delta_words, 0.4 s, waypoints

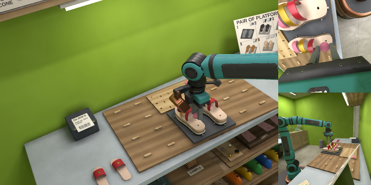R 129 806 928, 0 100 0, 43 0 -90, 32. Camera 1746, -8 58 81, 99 13 0

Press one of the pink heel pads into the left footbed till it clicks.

R right 3 down 33 near 4 tipaway 0 close 32
